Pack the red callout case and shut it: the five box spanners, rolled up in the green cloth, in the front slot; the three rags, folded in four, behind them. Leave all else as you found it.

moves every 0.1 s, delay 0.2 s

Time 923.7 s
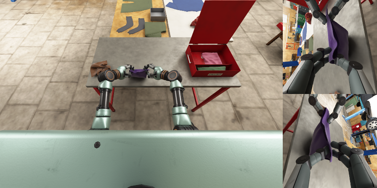C564 R506647373431541559504420560000t500493643i512510646m488508646e547626259 L480646373552554566492580441000t500509647i512496647m488497647e449627256 E500563

R497469500495500508500 L496468500495497497500
R497468499495500508500 L497467500495497496500
R497469499495499507500 L497468499495497497500
R497469499495499507500 L496468498496497497500
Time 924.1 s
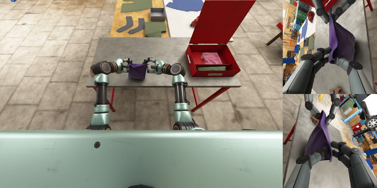C564 R505633374426537556513426566000t500493643i512510646m488508646e548625262 L478633374552556564499576435000t500509647i512496647m488497647e449625261 E500563

R497467498495500508500 L496467498496496497500
R497468496495500508500 L496468496495496497500
R497468494495500508500 L497467494495496497500
R497468493494500508500 L497467493495496498500
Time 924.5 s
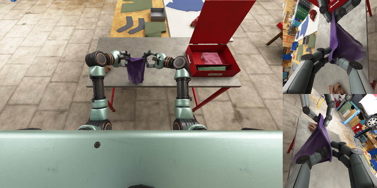C564 R503620373422533553521434572000t500493643i512509646m488508646e548624265 L477619373551559563506571430000t500509647i512496647m488497647e449623266 E500563

R496468492494500508500 L497467492495496498500
R497468492495500508500 L496467492495496497500
R497471492496500507500 L496471492496497497500
R497474492496500506500 L497474492496497497500
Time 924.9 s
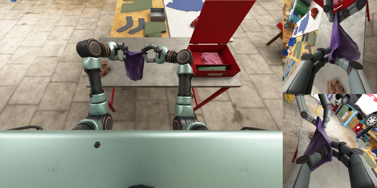C564 R501606370419528551528443577000t500493643i512509646m488508646e547623268 L475605370549562562513565425000t500509647i512496647m488497647e450620273 E500563

R498480493497500505500 L498480493497498498500
R499486494498500504500 L499486495498499499500
R500493496 L499493497
hold
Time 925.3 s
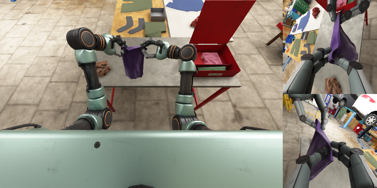C564 R501598368417525550532449580000t500493643i512509646m488508646e547622269 L474597368549563560517561423000t500509647i512496647m488497647e450618278 E500563

R500499499
hold
L500499498
hold
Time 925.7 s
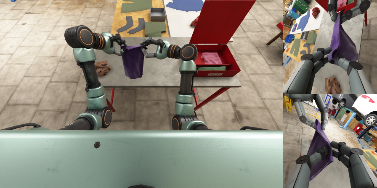C564 R500597368417524549533449580000t500493643i512509646m488508645e547622269 L474596368549563560517561422000t500509647i512496647m488497647e449618278 E500563

hold
hold
hold
hold
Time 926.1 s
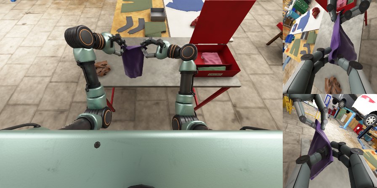C564 R500597368417524549533449580000t500493643i512509646m488508645e547622269 L474596368549563560517561422000t500509647i512496647m488497647e449618278 E500563

hold
hold
hold
hold
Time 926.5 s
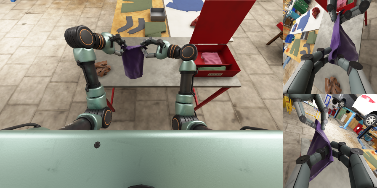C564 R500597368417524549533449580000t500493643i512509646m488508645e547622269 L474596368549563560517561422000t500509647i512496647m488497647e449618278 E500563

hold
hold
hold
hold
